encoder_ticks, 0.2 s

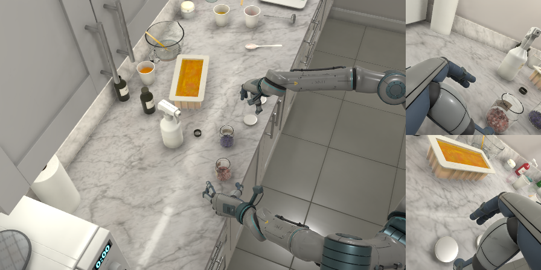R joints 119 -5 45 49 91 71 -136, 716 8 96, 0 0 -100, 97 -26 0, 68, tips 15 6 122, 23 89 123, 6 90 123, -8 31 78, -18 32 70. L joints 169 40 -20 126 -39 32 45, 566 314 80, 61 -61 -51, -71 -71 -1, 78, tips 15 -1 122, 24 -94 122, 7 -94 123, -9 -31 78, -18 -32 69. Torso joints 759. Camera 91 795 1274, 45 -39 -80, -71 -70 -5
3402,1992,2561,2603,3079,2851,496,68,15,6,122,23,89,123,6,90,123,-8,31,78,-18,32,70,3976,2503,1824,3486,1605,2407,2565,78,15,-1,122,24,-94,122,7,-94,123,-9,-31,78,-18,-32,69,759

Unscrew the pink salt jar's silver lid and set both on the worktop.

3407,1986,2565,2578,3087,2871,466,69,15,6,122,23,89,123,6,90,123,-8,31,77,-18,32,70,3978,2395,1777,3496,1464,2438,2770,78,15,-1,122,23,-94,122,7,-94,123,-9,-31,78,-18,-32,70,758
